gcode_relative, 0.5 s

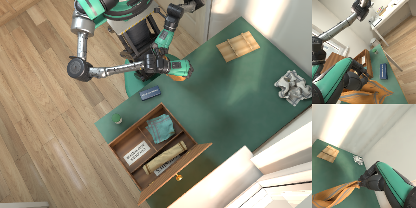R 516 -17 1092, 17 24 -96, 48 83 29, 0, tips 16 41 126, 25 49 125, 7 46 125, -10 43 56, -22 42 51. L 337 -39 1058, 18 -15 -97, -23 95 -19, 0, tips 14 -43 123, 24 -52 124, 6 -54 125, -10 -43 56, -22 -42 51. Base. Camera 951 -352 2203, -34 11 -93, 59 80 -12

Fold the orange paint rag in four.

T1 G91 G1 X-7.6 Y-22.1 Z-8.3 A-0.7 B1.6 C8.4 S0.4
T2 G91 G1 X-11.5 Y-3.3 Z19.5 A-4.5 B5.3 C-4.2 S0.0
